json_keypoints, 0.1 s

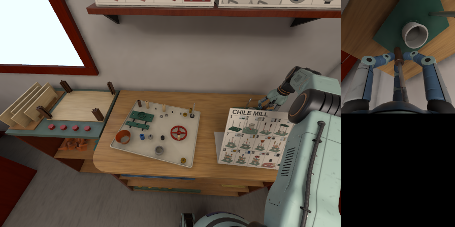R 620 -329 89, 12 2 -99, 95 30 12, 21, tips 0 -17 146, 18 11 146, -16 8 146. Base. Camera 46 214 701, 63 3 -77, 5 -100 0
{"arm": {"points": [605.1, -331.5, 208.4, 600.6, -335.3, 86.7, 639.6, -322.9, 91.9], "thumb": [0.0, -17.0, 145.7], "index": [17.8, 11.4, 146.1], "middle": [-15.9, 8.0, 146.5]}, "base": [0.0, 0.0, 0.000]}

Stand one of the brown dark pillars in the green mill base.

{"arm": {"points": [605.3, -331.2, 209.0, 592.9, -337.7, 86.3, 647.7, -320.3, 93.5], "thumb": [0.0, -25.4, 145.8], "index": [23.2, 13.4, 146.3], "middle": [-23.4, 12.8, 146.1]}}
